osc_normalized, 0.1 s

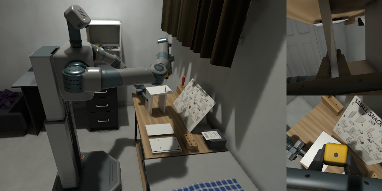R 677 219 380, 31 23 -92, 61 -79 0, 42. L 541 240 121, 17 -99 0, 99 17 0, 16. Base. Camera 263 -1051 909, 15 86 -50, 99 -15 4

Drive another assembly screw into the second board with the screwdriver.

[0.001, 0.000, -0.004, 0.000, 0.000, 0.000, 0.50, 0.000, 0.000, 0.000, 0.000, 0.000, 0.000, 0.99, 0.000, 0.000, 0.000]
